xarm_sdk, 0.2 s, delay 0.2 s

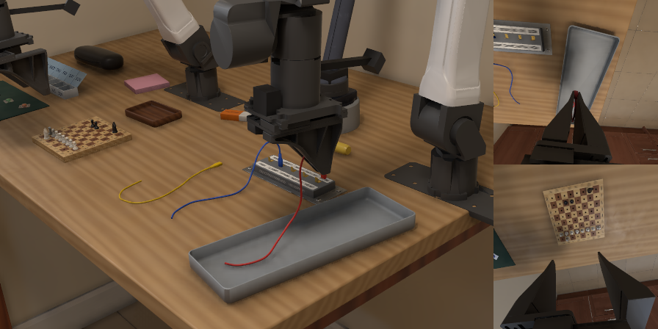R 398 -296 117, -1 4 -100, -3 100 4, 75. L 264 255 97, 7 -1 -100, 14 99 -1, 7. Camera 820 838 481, -54 -72 -42, -78 63 -7
right.set_servo_cartesian([398.1, -296.5, 117.2, 177.7, -0.6, -178.3])
right.set_gripper_position(850)
left.set_servo_cartesian([263.9, 254.9, 97.5, -179.7, 3.9, 172.2])
left.set_gripper_position(77)

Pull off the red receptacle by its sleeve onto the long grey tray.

left.set_servo_cartesian([221.0, 261.9, 39.2, -180.0, 0.1, 172.1])
left.set_gripper_position(0)
